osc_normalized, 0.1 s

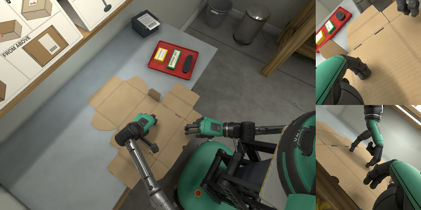R 326 16 28, 44 17 -88, 82 32 47, 46, tips 15 17 124, 24 77 125, 6 77 125, -10 40 66, -21 39 60. L 504 111 17, 1 0 -100, -2 100 0, 69, tips 15 -4 125, 22 -90 125, 6 -87 125, -10 -41 66, -22 -39 59. Base. Camera 355 321 814, 20 -38 -90, -83 -55 5

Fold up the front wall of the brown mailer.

[0.064, 0.008, 0.009, 0.000, 0.000, 0.000, 0.05, 0.000, 0.000, 0.000, 0.000, 0.000, 0.000, 0.000, 0.000, 0.000, 0.000, 0.000, 0.000, 0.000, 0.000, 0.000, -0.005, 0.002, 0.000, 0.000, 0.000, 0.000, -0.54, 0.000, 0.000, 0.000, 0.000, 0.000, 0.000, 0.000, -0.012, 0.001, 0.000, 0.000, 0.000, 0.000, 0.000, 0.000, 0.000, 0.000, 0.000]
